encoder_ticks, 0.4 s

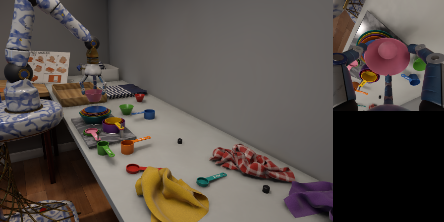R joints -22 8 -22 126 5 47 -12, 394 9 169, -1 1 -100, 99 16 -1, 95, tips 0 -58 146, 46 26 146, -49 28 146. Torso joints 577. Base. Camera 65 -1258 503, 50 80 -33, 85 -52 4
1800,2135,1799,3487,2101,2586,1909,95,0,-58,146,46,26,146,-49,28,146,577,0,0,2048

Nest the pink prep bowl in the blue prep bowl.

1859,2127,1752,3502,2096,2584,1899,81,0,-52,146,38,22,146,-40,23,146,577,0,0,2048
